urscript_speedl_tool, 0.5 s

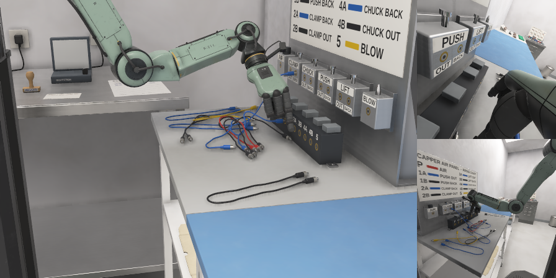R 205 400 1362, 25 97 4, 19 -1 -98, 76, tips 19 -9 149, 19 119 150, 7 52 90, -13 48 80. Base. Camera 477, 0 32 95, 100 1 0

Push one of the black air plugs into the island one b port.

speedl(in_tool([0.026, -0.006, 0.032, -0.06, 0.00, 0.04]), a=5)
rq_move(87)
set_thumb([0.000, 0.000, 0.000])
set_index([0.000, 0.000, 0.000])
set_middle([0.000, 0.000, 0.000])
set_ring([0.000, 0.000, 0.000])
set_base([0.000, 0.000, 0.000])
